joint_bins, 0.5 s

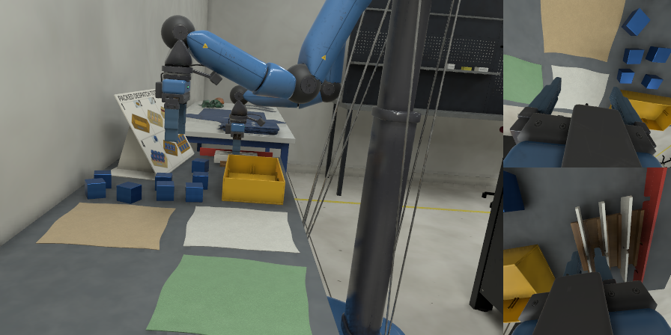R joints 5 -9 96 0 -88 -6, 377 -241 849, 0 0 -100, 2 -100 0, 28. L joints 16 17 96 0 -114 -16, 511 342 1021, 0 0 -100, 0 -100 0, 94. Torso joints 822. Base. Camera 347 1302 1193, -2 -97 -25, -100 0 7

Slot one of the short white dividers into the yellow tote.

128 129 119 128 136 128 77 128 128 128 128 128 128 255 128 128 128 128
